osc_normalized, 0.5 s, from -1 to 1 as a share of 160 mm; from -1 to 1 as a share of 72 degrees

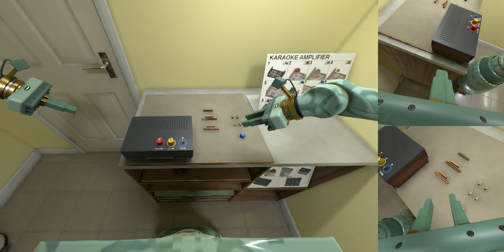R 468 -220 1008, 37 56 -75, 83 -55 0, 32. L 487 404 1050, 13 -70 -71, -98 -18 0, 0. Base. Head -1 50. Camera 147 -1 1359, 65 -1 -76, -1 -100 0

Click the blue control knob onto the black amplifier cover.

[0.088, -0.360, -0.455, 0.027, -0.011, 0.153, 0.43, 0.000, 0.000, 0.000, 0.000, 0.000, 0.000, 1.00, 0.000, 0.000, 0.000, 0.000, 0.000]
